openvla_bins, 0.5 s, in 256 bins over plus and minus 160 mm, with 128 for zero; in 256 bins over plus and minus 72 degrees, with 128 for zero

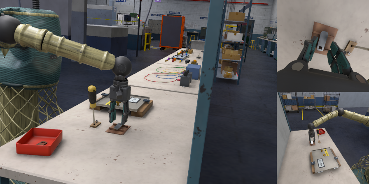R -87 116 1231, -8 97 24, -96 -14 26, 42. Camera 466, 7 -97 -24

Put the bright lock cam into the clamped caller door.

131 132 130 128 128 128 90
